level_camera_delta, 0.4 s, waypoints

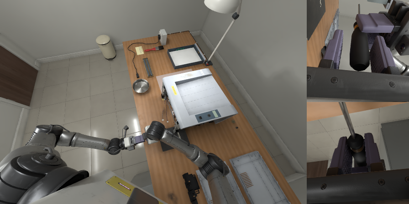R -30 676 62, -24 97 -7, 26 0 -97, 23. L -69 685 50, 97 0 25, 0 -100 1, 44. Base. Head 24 66. Camera 826, 0 91 41, 100 0 0

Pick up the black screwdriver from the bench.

R500500500500500500495 L500500500500500500456 B500500500 E499500
